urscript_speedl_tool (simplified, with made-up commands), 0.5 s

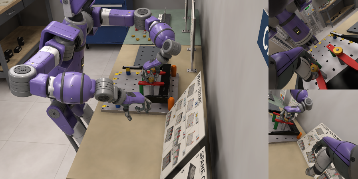R -27 760 969, 15 99 8, 88 -17 45, 62, tips 15 8 124, 23 85 125, 6 85 126, -10 41 66. L 44 817 1325, -1 100 -1, 97 1 -23, 21, tips 15 -28 124, 24 -64 125, 6 -64 125, -10 -43 56. Base. Camera 924, -3 55 83, 100 6 0

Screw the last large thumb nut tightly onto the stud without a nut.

right: speedl(in_tool([0.000, 0.000, 0.000, 0.00, 0.00, 0.00]), a=5)
right: rq_move(92)
right: set_thumb([0.000, 0.000, 0.000])
right: set_index([0.000, 0.000, 0.000])
right: set_middle([0.000, 0.000, 0.000])
right: set_ring([0.000, 0.000, 0.000])
left: speedl(in_tool([0.001, 0.000, 0.000, 0.00, 0.00, 0.30]), a=5)
left: rq_move(237)
left: set_thumb([0.000, 0.000, 0.000])
left: set_index([0.000, 0.000, 0.000])
left: set_middle([0.000, 0.000, 0.000])
left: set_ring([0.000, 0.000, 0.000])
set_base([0.000, 0.000, 0.000])
